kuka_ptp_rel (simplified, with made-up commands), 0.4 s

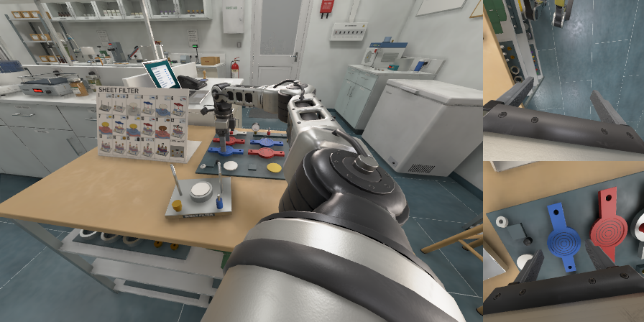R joints 101 73 -108 61 -84 85 -35, 429 -584 860, 0 0 -100, 37 -93 0, 80. L joints 136 40 -98 82 123 -115 47, 406 224 1171, 0 0 -100, 0 100 0, 110. Torso joints 322. Base. Head -62 36. Camera 81 -77 1211, 38 -71 -59, -88 -47 0

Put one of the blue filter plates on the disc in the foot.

R: PTP_REL {A1 -4.26, A2 -0.71, A3 -0.44, A4 -1.05, A5 1.42, A6 -4.38, A7 -0.53}
